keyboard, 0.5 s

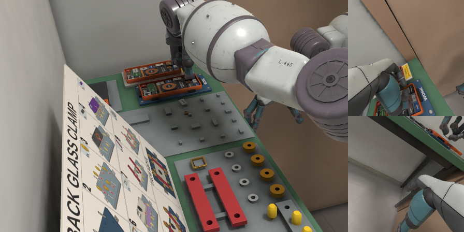R 227 730 1050, 9 100 2, -99 9 -4, 119, tips 21 -14 152, 30 130 154, 6 130 154. L -28 529 1039, 0 100 0, 28 0 -96, 2, tips 24 -42 133, 27 -74 136, 9 -54 83. Base. Camera 1407, -6 54 84, 99 11 0

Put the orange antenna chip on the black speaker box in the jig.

L> f6 x2
